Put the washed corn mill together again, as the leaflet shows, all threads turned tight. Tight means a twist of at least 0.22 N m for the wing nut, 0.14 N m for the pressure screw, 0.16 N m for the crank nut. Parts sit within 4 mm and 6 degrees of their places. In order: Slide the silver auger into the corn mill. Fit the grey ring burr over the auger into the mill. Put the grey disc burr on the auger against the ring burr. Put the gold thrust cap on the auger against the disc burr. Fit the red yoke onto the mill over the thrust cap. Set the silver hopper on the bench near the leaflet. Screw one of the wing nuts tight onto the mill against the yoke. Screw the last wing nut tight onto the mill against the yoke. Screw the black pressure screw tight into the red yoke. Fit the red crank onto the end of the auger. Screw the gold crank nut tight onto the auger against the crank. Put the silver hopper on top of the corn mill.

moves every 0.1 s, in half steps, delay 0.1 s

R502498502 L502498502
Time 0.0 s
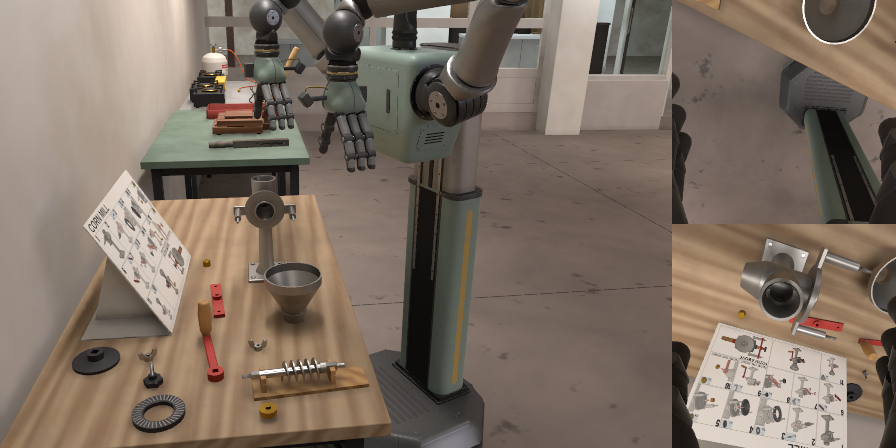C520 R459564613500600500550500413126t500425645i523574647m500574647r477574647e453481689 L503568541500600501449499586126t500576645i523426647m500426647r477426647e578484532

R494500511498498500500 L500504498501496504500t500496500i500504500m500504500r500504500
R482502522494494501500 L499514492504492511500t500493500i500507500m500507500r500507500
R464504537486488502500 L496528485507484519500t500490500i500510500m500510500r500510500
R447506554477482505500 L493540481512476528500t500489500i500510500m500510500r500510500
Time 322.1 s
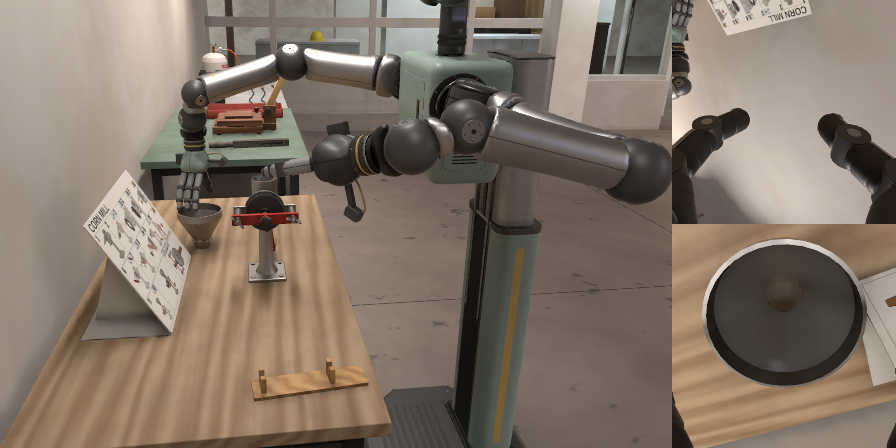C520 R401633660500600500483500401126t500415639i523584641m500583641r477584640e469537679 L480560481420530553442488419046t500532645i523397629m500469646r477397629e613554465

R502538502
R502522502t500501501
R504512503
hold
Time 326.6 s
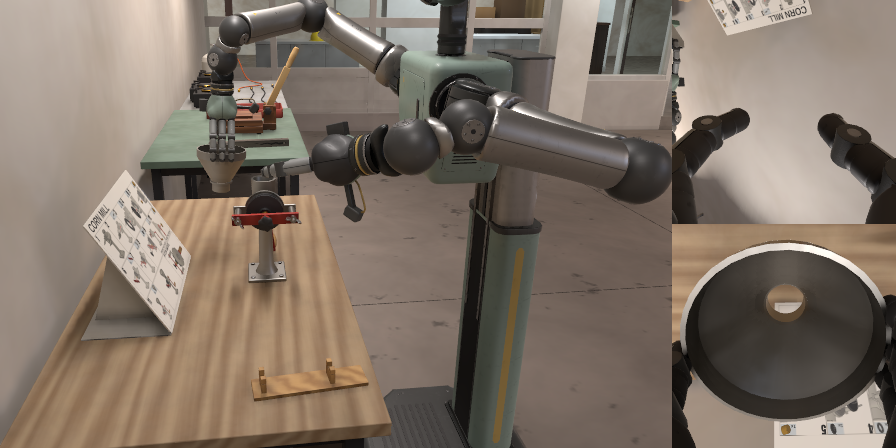C520 R425588636493600498523499403124t500429646i523566647m500571647r477567647e484503688 L480560481421530553442488419046t500532645i523397629m500469646r477397629e613554465

R565418445505466495500t500538504m500476505r500476504e536432453
R565420447505468495500e536436451
R567426450503470492500e540440450
R564434453503474492500e542446452
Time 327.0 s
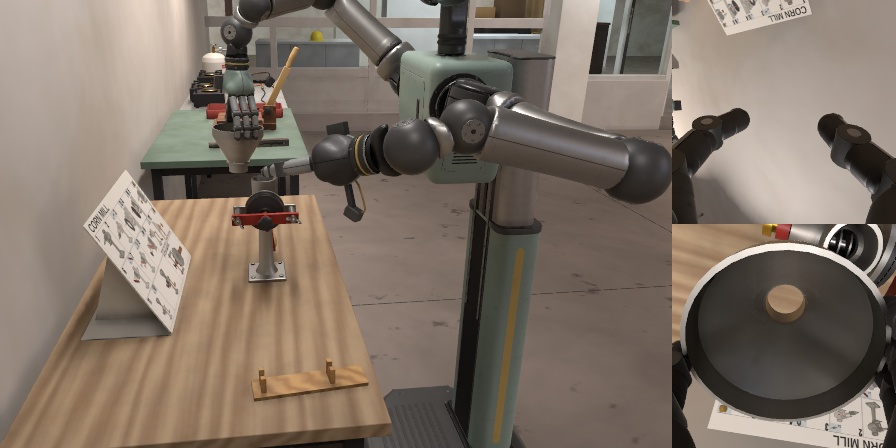C520 R439570623497600500547501412124t500429646i523566647m500571647r477567647e492488679 L480560481420530553442488419046t500532645i523397629m500469646r477397629e613554465

R556452462503480494500e532462462
R549476471503486496500e518480478
R533510485501494496500e497500493
R517534495e483514503
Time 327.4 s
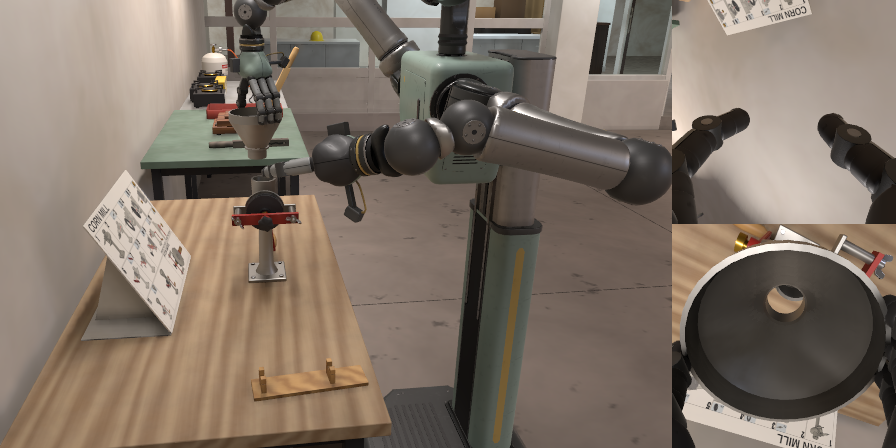C520 R451560614501600502561501421124t500429646i523566647m500571647r477567647e499479672 L480560481420530553442488419046t500532645i523397629m500469646r477397629e613554465

R506540501e481518505
R502532502
R504514503
R504502503
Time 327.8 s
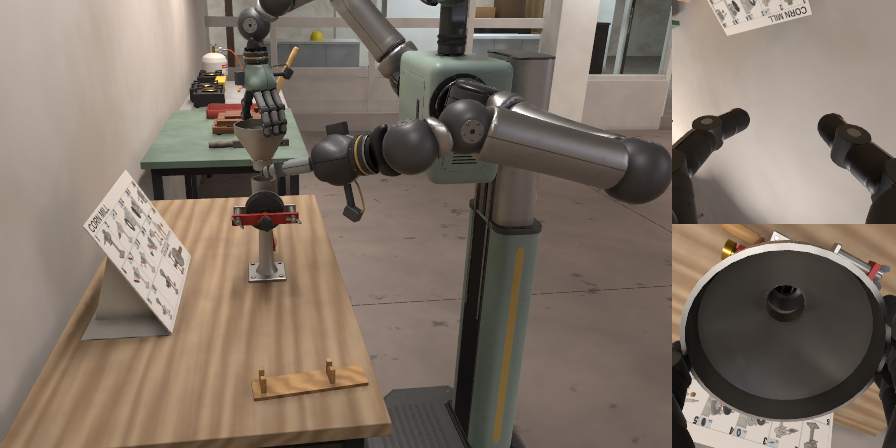C520 R453568613502600502561500421124t500429646i523566647m500571647r477567647e496482673 L480560482421530553442488419046t500532645i523397629m500469646r477397629e613554465

hold
hold
hold
hold
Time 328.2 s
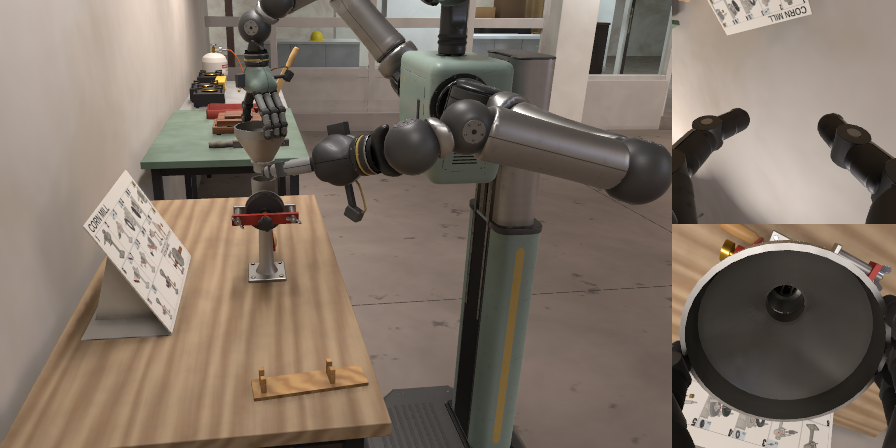C520 R453569613502600502561500421124t500429646i523566647m500571647r477567647e496483673 L480560481420530553442488419046t500532645i523397629m500469646r477397629e613554465

R502502502
R502506500
R502512500
R502518500
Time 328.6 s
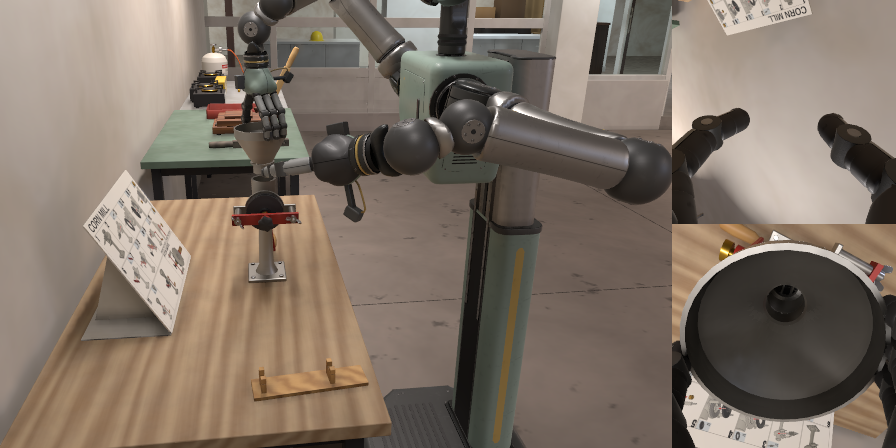C520 R453570613502600502561500421124t500429646i523566647m500571647r477567647e495483673 L480560481421530553442488419046t500532645i523397629m500469646r477397629e613554465

R502518502
R502516502
R502514502498500502500
R502514502
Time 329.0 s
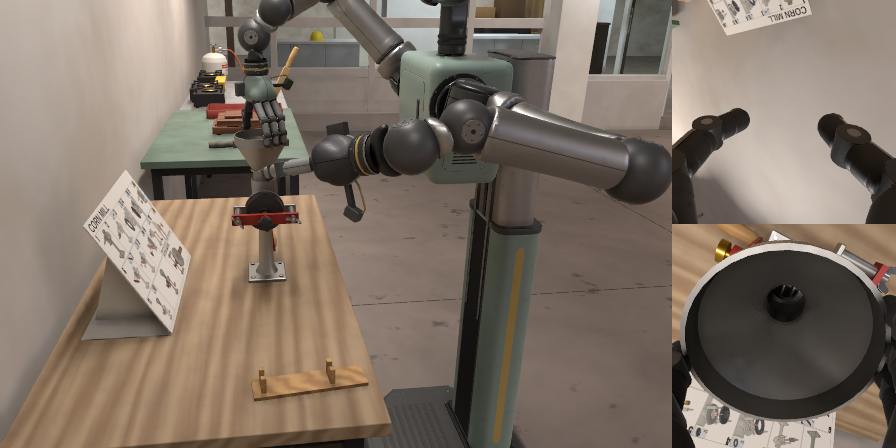C520 R453575613502600502561500421124t500429646i523566647m500571647r477567647e493485674 L480560481421530553442488419046t500532645i523397629m500469646r477397629e613554465

R504516503t500537504m500475505
R502516502
R502514502
R502514502
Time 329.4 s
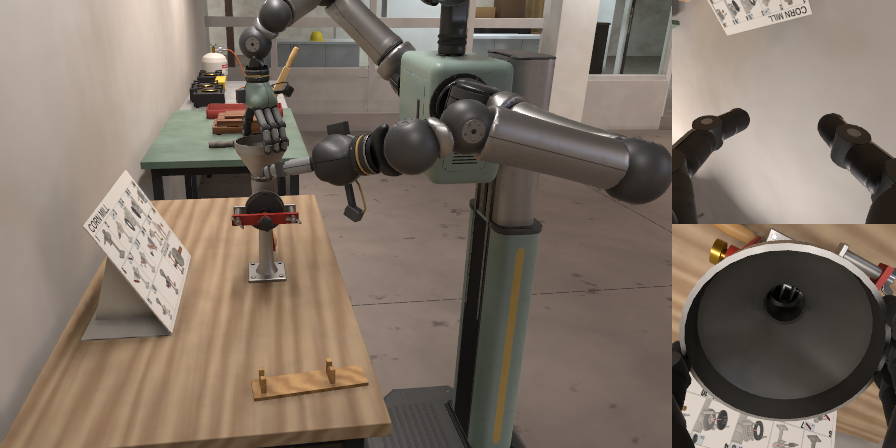C520 R453579612501600501561500421124t500429645i523566647m500571647r477567647e492487675 L480560481420530553442488419046t500532645i523397629m500469646r477397629e613554465

R502510502
R502508502
R500508502
hold
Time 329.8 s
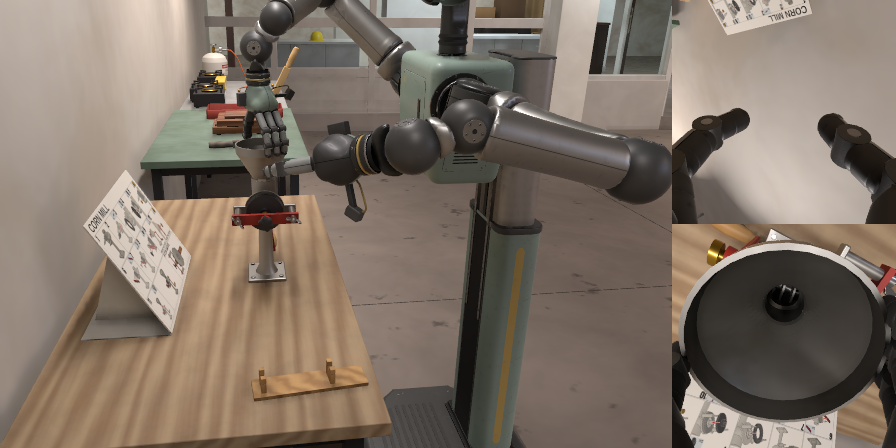C520 R453580613501600501561500421124t500429645i523566647m500570647r477567647e491488675 L480559482420530553442488419046t500532645i523397629m500469646r477397629e613554465

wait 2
R499510504t500528505i500484503m500481504r500482503
Rt500509503i500495502m500494502r500494502
Rt500499500i500501500m500501500r500501500
R498508502
